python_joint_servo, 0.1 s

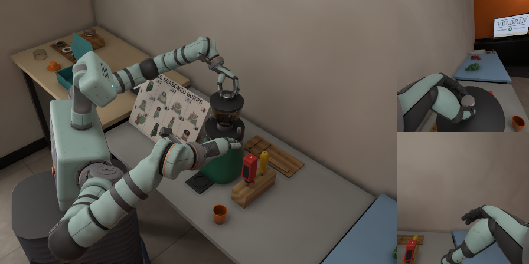R joints 88 137 -43 107 152 -63 44, 395 -404 524, 43 45 -78, 90 -21 37, 75, tips 13 -5 105, 18 83 106, 3 84 106. L joints 97 40 -38 70 122 -85 56, 603 -5 383, -29 -55 -78, -85 52 -5, 20, tips 15 -22 104, 18 -56 106, 4 -54 106. Torso joints 173. Base. Camera 83 -1029 1193, 28 70 -66, 93 -36 1
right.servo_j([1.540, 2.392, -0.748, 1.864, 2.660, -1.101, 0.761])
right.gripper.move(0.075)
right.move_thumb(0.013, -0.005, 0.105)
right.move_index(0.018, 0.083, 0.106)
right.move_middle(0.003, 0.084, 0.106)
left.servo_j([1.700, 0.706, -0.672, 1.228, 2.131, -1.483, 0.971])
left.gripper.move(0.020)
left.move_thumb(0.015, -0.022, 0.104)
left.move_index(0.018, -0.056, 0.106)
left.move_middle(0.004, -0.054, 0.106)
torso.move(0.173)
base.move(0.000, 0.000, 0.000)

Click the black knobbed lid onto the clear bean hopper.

right.servo_j([1.536, 2.388, -0.743, 1.860, 2.658, -1.103, 0.764])
left.servo_j([1.692, 0.705, -0.676, 1.232, 2.125, -1.480, 0.970])
left.gripper.move(0.005)
left.move_thumb(0.014, -0.042, 0.098)
left.move_index(0.017, -0.042, 0.101)
left.move_middle(0.004, -0.046, 0.102)
